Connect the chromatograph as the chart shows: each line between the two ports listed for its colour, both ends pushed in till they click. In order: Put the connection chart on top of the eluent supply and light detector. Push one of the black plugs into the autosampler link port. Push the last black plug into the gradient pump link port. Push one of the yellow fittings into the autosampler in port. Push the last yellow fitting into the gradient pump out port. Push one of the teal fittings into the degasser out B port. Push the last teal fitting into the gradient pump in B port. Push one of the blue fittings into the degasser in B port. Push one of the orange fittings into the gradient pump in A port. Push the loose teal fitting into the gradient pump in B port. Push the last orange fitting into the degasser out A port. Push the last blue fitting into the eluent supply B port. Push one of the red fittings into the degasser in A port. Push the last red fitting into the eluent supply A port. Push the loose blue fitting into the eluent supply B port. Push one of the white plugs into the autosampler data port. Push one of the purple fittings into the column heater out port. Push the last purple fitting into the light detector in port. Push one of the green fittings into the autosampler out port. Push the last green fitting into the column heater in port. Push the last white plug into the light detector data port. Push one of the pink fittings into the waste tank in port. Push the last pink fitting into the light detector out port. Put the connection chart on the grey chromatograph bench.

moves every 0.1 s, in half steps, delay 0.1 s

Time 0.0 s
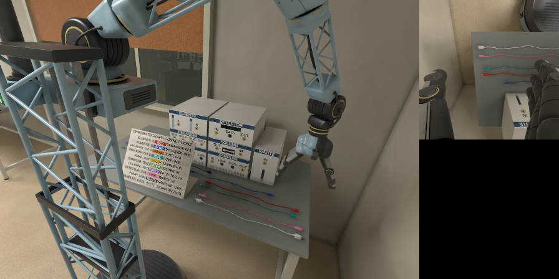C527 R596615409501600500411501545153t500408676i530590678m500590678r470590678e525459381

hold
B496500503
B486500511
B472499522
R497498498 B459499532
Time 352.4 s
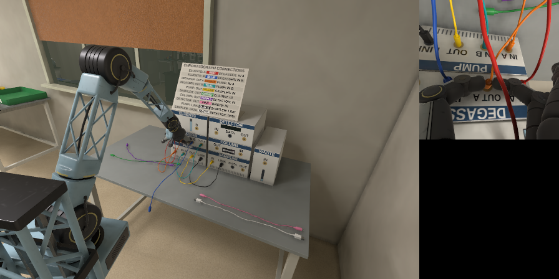C527 R460654546514578561404495528016t500479658i530618662m500518660r470621660e420525421

R495486491r500508492
R491476481m500499500r500501499
R488470474r500496504
R482472479r500495505
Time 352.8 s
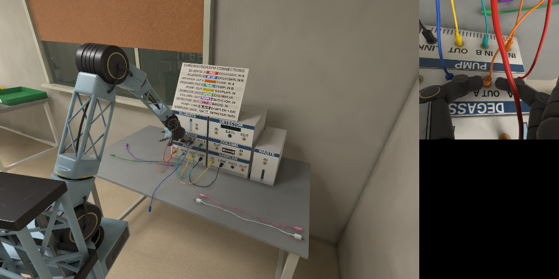C527 R458650543514578561404495528019t500478658i530625657m500520660r470630652e417522416

R481482487r500496504
R487492498
R496498498
hold
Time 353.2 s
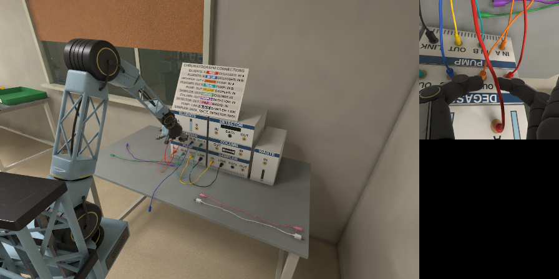C527 R455646541514578561404495528018t500478658i530625657m500520660r470625656e414521414

hold
hold
hold
hold
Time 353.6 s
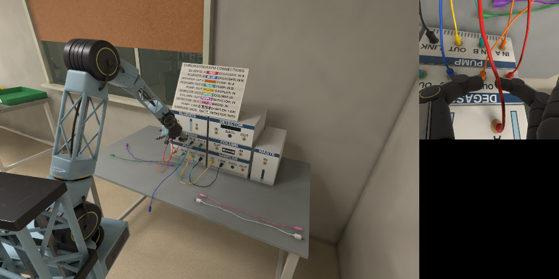C527 R455647541514578560404495528018t500478658i530625657m500520660r470625657e414521414

hold
hold
hold
R497500497t500496500m500504500
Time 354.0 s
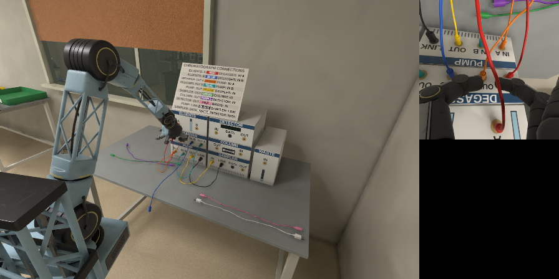C527 R455647541514579560404495528018t500478658i530625657m500520660r470625657e414521414

R496500493t500493500m500507500
R494500490t500490500m500510500
R494500487t500488502m500511500
R491498481497500500500t500491500m500509500
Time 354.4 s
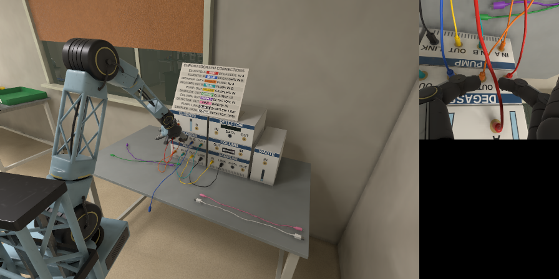C527 R454647539514578560404495528034t500471658i530625657m500528660r470625657e414520413

R489496472494500502500m500505500
R482496465490500504500
R482498458487500503500
R476496457489500502500
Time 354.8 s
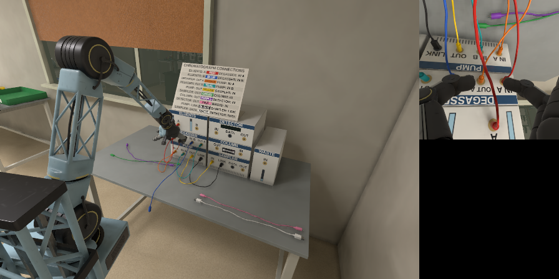C527 R451646533512582557404495528047t500464658i530625657m500534660r470625657e409518409

R479496458490500504500
R483498462490500504500
R488498474491500502500
R492500485
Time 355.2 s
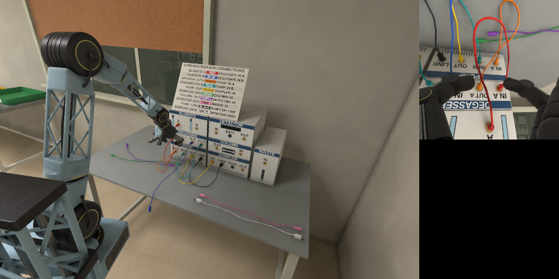C527 R447646524510585551404495529048t500464658i530625657m500534660r470625657e405516404

hold
R502500499498500501500
hold
hold
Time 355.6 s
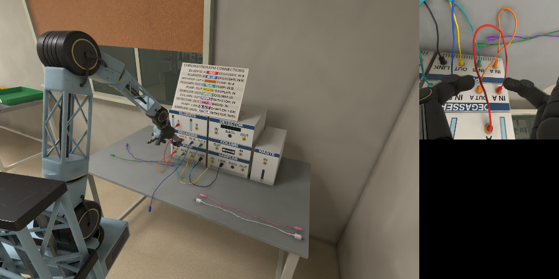C527 R447646523510586549404495529048t500464658i530625657m500534660r470625657e405516404

R493498480496512501500t500501500m500498500
R486496459491524502500t500504500m500495500
R482492449490530504500t500508500m500492500
R485494449490532506500t500510500m500490500
